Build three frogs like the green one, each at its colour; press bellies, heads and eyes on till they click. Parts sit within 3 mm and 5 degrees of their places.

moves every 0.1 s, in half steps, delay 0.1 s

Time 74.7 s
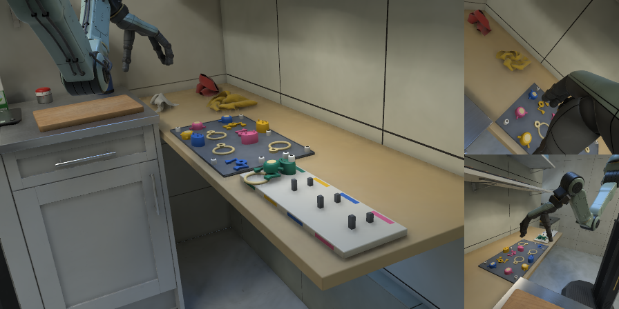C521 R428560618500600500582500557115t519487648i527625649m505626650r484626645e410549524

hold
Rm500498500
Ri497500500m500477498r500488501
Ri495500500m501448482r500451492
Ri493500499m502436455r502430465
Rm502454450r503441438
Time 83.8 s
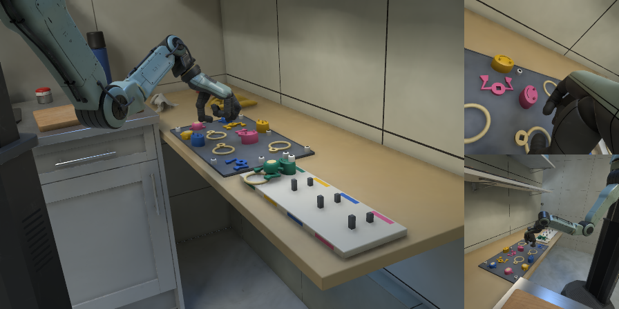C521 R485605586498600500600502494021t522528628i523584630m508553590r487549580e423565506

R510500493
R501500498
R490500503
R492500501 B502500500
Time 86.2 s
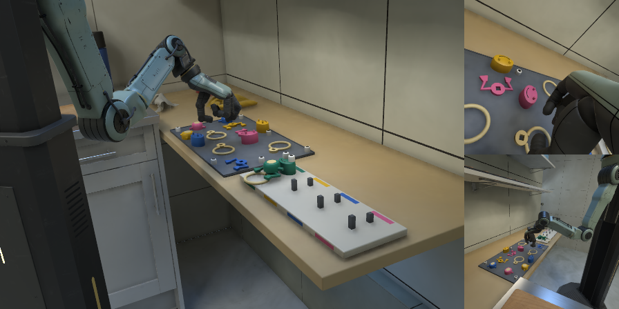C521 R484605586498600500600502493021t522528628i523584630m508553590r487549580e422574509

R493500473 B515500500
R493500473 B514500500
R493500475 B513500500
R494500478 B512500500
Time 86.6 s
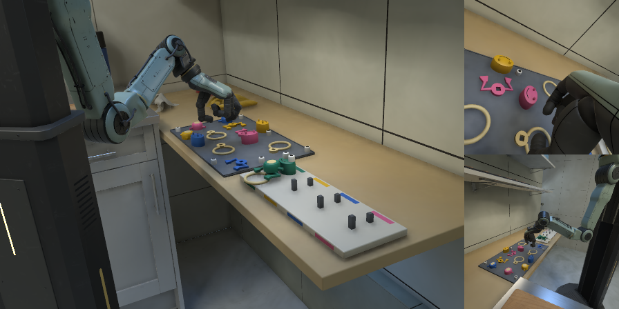C521 R485605586498600500600502493021t522528628i523584630m508553590r487549580e421576510

R494500478 B511500500
R494502481 B510500500
R494500484 B509500500
R496500485 B508500500
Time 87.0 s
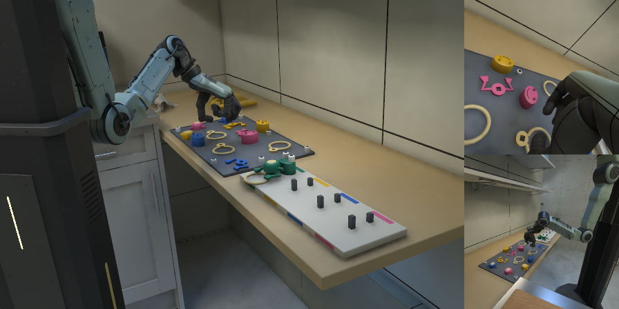C521 R485605587498600500600502493021t522528628i523584630m508553590r487549580e421577511

R497500488 B506500500
R497500490 B505500500
R497500493
B502500500
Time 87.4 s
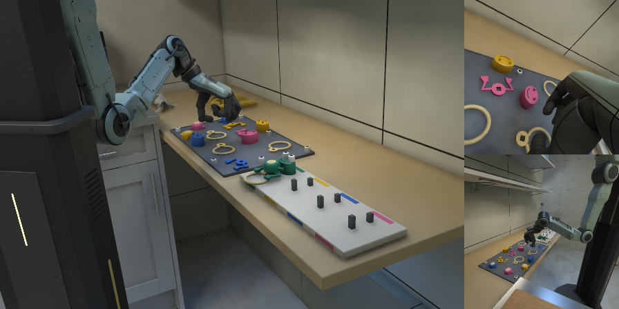C521 R485605587498600500600502493021t522528628i523584630m508553590r487549580e421577511

R500500497
hold
hold
R500506500500496500500
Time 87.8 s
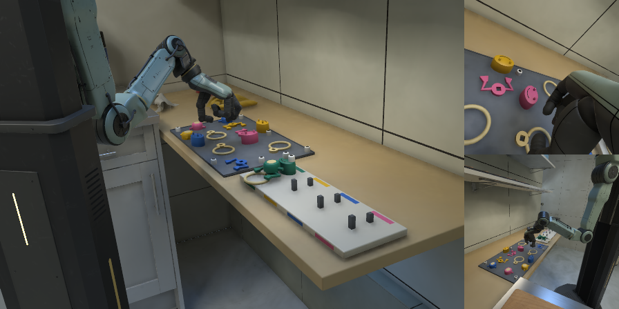C521 R485605587498600500600502493021t522528628i523584630m508553590r487549580e421577511

R500516500500490500500
R498534499500476500500
R498548499500462500500
R500548500501450498500
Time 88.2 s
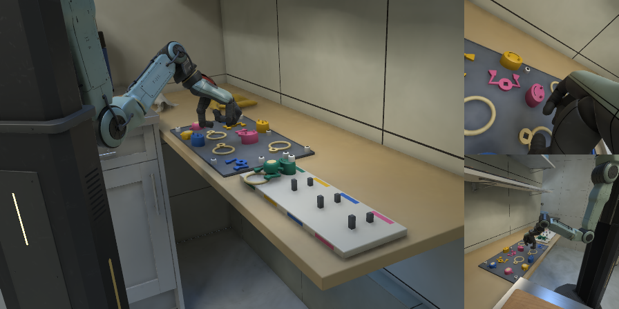C521 R484609587498600499600502503021t522528628i523584630m508553590r487549580e419578508

R500540500503444500500
R498524499503454500500
R500510500501466498500
R500508500501480498500
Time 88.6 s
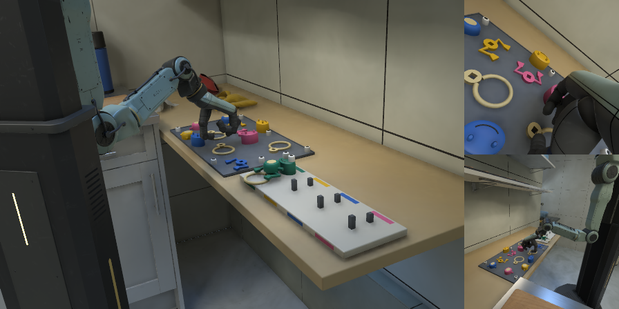C521 R484618587498600499592502539021t522528628i523584630m508553590r487549580e415578500

R500512500
R500508500
R500502500500500500500
hold
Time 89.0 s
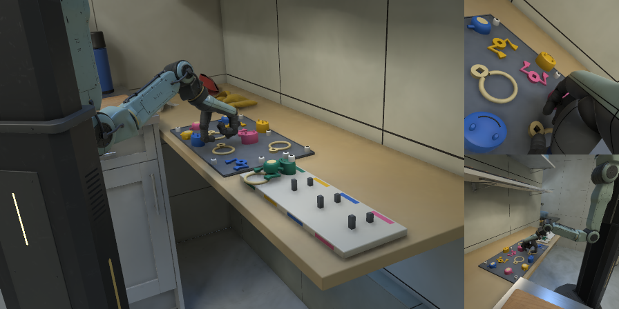C521 R484620587499600499588502547021t522528628i523584630m508553590r487549580e414578498

hold
R500512500
R500524500
R500528500
R500524500502500501500t500501500i500498500
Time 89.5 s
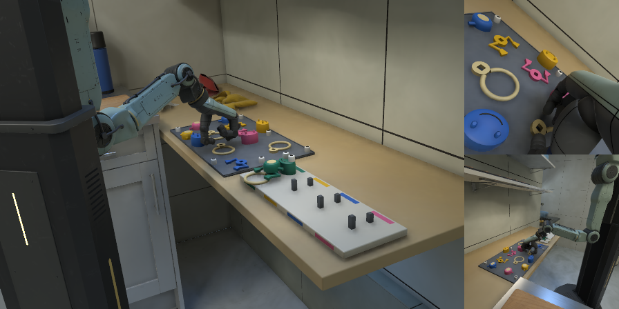C521 R484622587499600499588502547021t522528628i523584630m508553590r487549580e414578498

R500514500t500505500i500495500
R500506500
Ri500496501
R497506498t500502500i500496501
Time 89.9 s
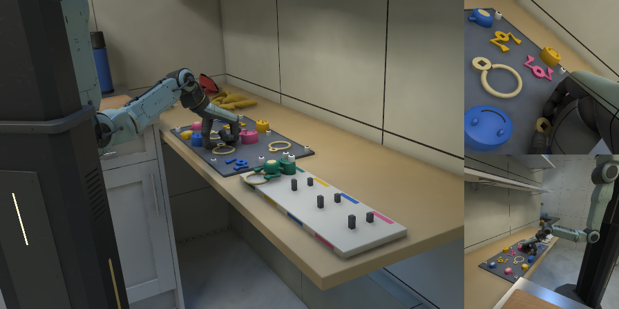C521 R485625587498600500588501547016t522532629i523581630m508553590r487549580e414578498

Ri500496500
Rt500502500i501495500
Rt500503500i501495500
Rt500503500
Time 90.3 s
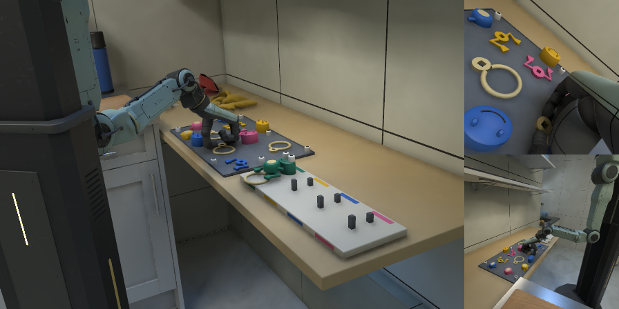C521 R485625587499600500588501547013t522534629i523579630m508553590r487549580e413578497

R497504498t500500499i500499500m500500499
R497500498t501504498i501495498m500500496r500500497
R497492498t501508496i501492496r500500496
R500474497t501507497i501493497m500500496
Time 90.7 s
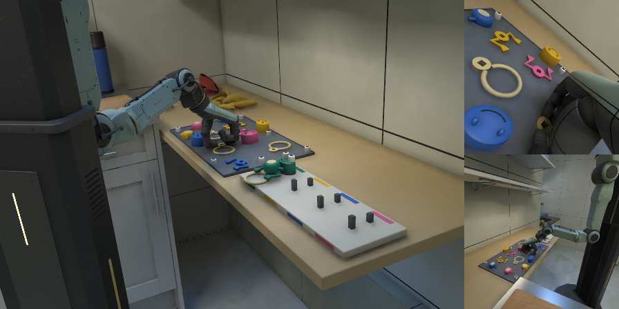C521 R484625587498600500588502547011t522535628i524577630m508553589r487549579e413578497

R505456489500504500500i501493498m500500496r500500497
R515446469500514500500t500507498m500500496r500500497
R526444447500522500500m500500496r500500497
R539450422500530500500t500508497i501492496m500500496r500500497
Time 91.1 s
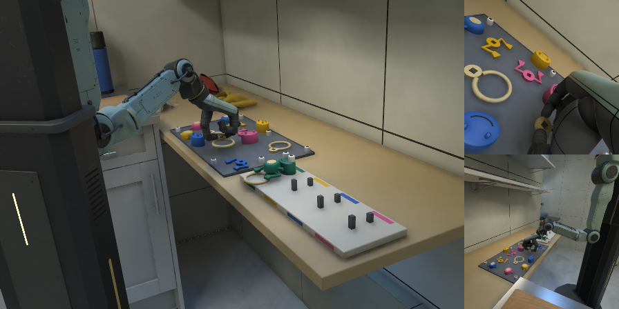C521 R485618585498600500589501545010t523535628i524577630m508553584r487549575e413578497

R549460404497538500500t501509496i501491496m500500496r500501497
R552474397497542500500t501510496m500500497r500501497
R553488395498542499500t501511496i502490496m500501497r500501497
R553498395498542499500
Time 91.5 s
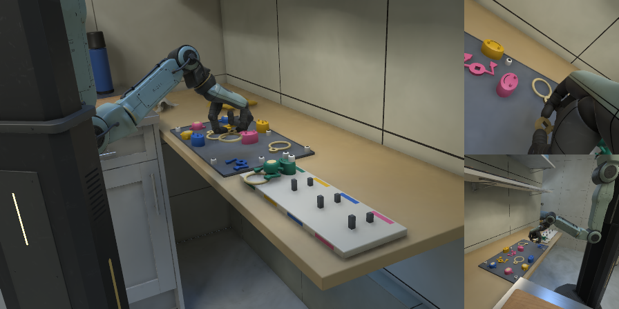C521 R494608567498600501598502521010t522535629i523577630m508553579r487549571e411578495

R553500395498544499500m500501498r499501498
R553502395498544499500
R553502395498542499500
R551500394497542498500
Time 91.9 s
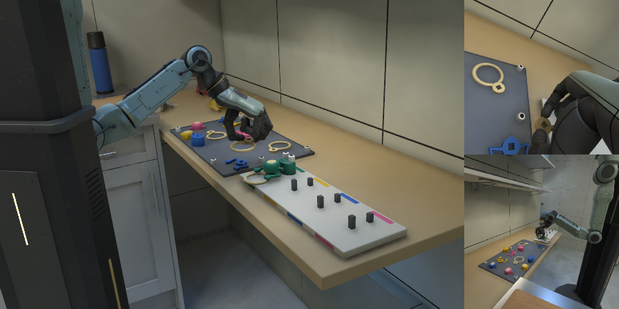C521 R507607541498600502599502485011t522535629i524577631m508554576r486551568e409578496

R551500394496544499500
R554500394497544500500
R554502396498542499500
R551502398497542498500
